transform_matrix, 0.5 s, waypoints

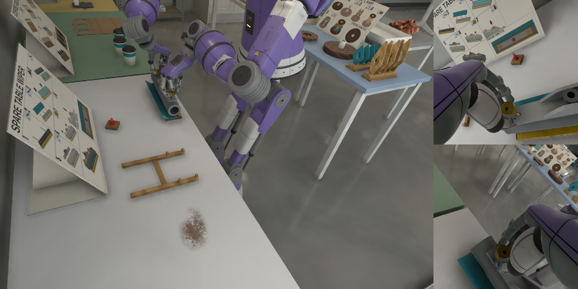R 324 -172 875, 0 0 -100, -91 -42 0, 19, tips 15 28 124, 23 62 125, 6 62 125, -10 43 55. L 332 15 889, 0 0 -100, -96 -28 0, 19, tips 14 -27 125, 24 -60 125, 6 -61 125, -10 -43 56. Base. Camera 615 851 1428, -39 -64 -66, -90 43 11
right matrix: 0.418 -0.909 0.001 0.324 -0.909 -0.418 0.003 -0.172 -0.002 -0.003 -1.000 0.875; gripper: 0.019; thumb: 0.015 0.028 0.124; index: 0.023 0.062 0.125; middle: 0.006 0.062 0.125; ring: -0.010 0.043 0.055
left matrix: 0.275 -0.961 -0.003 0.332 -0.961 -0.275 0.001 0.015 -0.001 0.002 -1.000 0.889; gripper: 0.019; thumb: 0.014 -0.027 0.125; index: 0.024 -0.060 0.125; middle: 0.006 -0.061 0.125; ring: -0.010 -0.043 0.056
base: 0.000 0.000 0.000

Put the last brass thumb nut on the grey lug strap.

right matrix: 0.418 -0.909 0.001 0.324 -0.909 -0.418 0.003 -0.172 -0.002 -0.002 -1.000 0.875; gripper: 0.004; thumb: 0.016 0.042 0.121; index: 0.023 0.057 0.123; middle: 0.006 0.054 0.122
left matrix: 0.275 -0.962 -0.002 0.331 -0.962 -0.275 0.000 0.009 0.000 0.001 -1.000 0.884; gripper: 0.004; thumb: 0.016 -0.039 0.122; index: 0.023 -0.054 0.123; middle: 0.005 -0.057 0.123
